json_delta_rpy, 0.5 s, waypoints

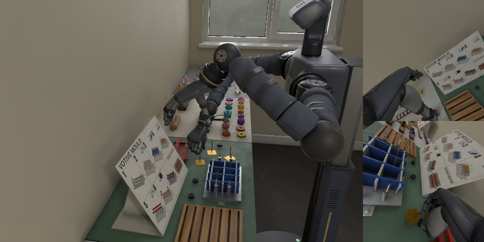R 470 -53 51, 0 0 -100, 48 88 0, 0, tips 18 37 105, 20 52 107, 6 43 72, -10 41 63, -21 39 58. L 450 399 426, 0 0 -100, -100 0 0, 96, tips 15 12 123, 21 -106 124, 4 -106 125, -13 -107 122, -28 -104 102. Base. Camera 319 1250 813, 16 -90 -41, -98 -17 -1

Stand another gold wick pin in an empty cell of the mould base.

{"right": {"position": {"x": -15.1, "y": 20.9, "z": 64.3}, "thumb": {"thumb_x": -0.1, "thumb_y": 3.2, "thumb_z": -0.8}, "index": {"index_x": 0.5, "index_y": -2.8, "index_z": -1.6}, "middle": {"middle_x": 0.1, "middle_y": 0.1, "middle_z": -5.6}, "ring": {"ring_x": 0.1, "ring_y": 0.9, "ring_z": -5.5}, "little": {"little_x": 0.7, "little_y": 1.0, "little_z": -4.6}}, "left": {"position": {"x": -0.3, "y": 0.7, "z": 0.2}, "rotation": {"roll": 0.1, "pitch": 0.0, "yaw": 0.0}}}
